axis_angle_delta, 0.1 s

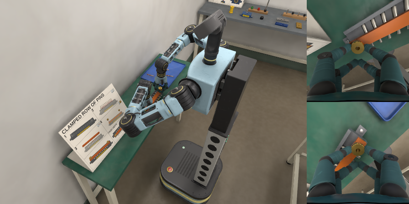R 379 -103 62, -1 0 -100, -75 -66 0, 21, tips 18 -18 131, 19 19 131, -19 6 126, -19 -6 126. L 355 125 62, 0 0 -100, -42 -91 0, 22, tips 19 19 131, 19 -20 131, -19 -5 127, -19 7 127. Base. Camera -191 911 1134, 37 -59 -72, -85 -53 1

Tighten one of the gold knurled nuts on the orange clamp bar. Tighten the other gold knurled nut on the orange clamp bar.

right position: 1.0 0.5 0.1; rotation: -0.01 0.00 -1.00 35.6; gripper: 0.7; thumb: 0.0 1.5 -0.5; index: 0.0 -2.1 -0.8; middle: 0.0 -0.6 -0.3; ring: 0.0 0.6 -0.3
left position: 0.8 0.8 0.0; rotation: 0.00 0.00 -1.00 36.6; gripper: 0.7; thumb: 0.0 -1.5 -0.5; index: 0.0 2.1 -0.8; middle: 0.0 0.7 -0.3; ring: 0.0 -0.7 -0.3
base: 0.0 0.0 0.0
